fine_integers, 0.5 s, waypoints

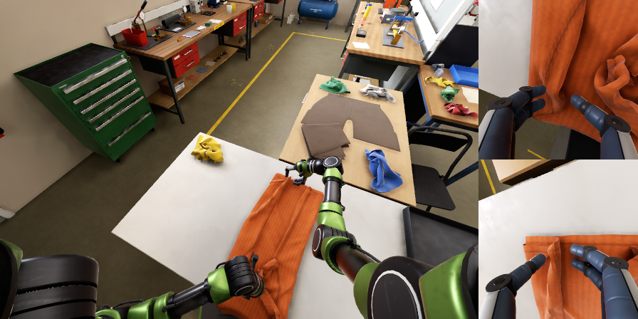R 631 -278 44, 13 29 -95, -49 -81 -32, 37, tips 0 -28 145, 12 27 147, -12 27 146. L 175 -3 50, 13 28 -95, -33 -89 -31, 37, tips 0 28 146, 12 -27 146, -12 -26 146. Base. Head 0 52. Camera 109 -1 867, 62 0 -79, 0 -100 0
63082,-27772,4355,-27177,7485,-724,3728,0,-2767,14548,1152,2673,14656,-1152,2670,14642,17508,-259,5043,-27892,5060,-1176,3722,0,2764,14557,1152,-2690,14622,-1151,-2645,14618,0,0,0,11,9016

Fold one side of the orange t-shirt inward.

59178,-29866,10429,-28700,8466,-360,3706,0,-2834,14550,1152,2700,14687,-1152,2690,14671,19515,-2160,10827,-29614,4816,-603,3725,0,2816,14552,1151,-2719,14636,-1152,-2703,14646,0,-3,3,4,9029
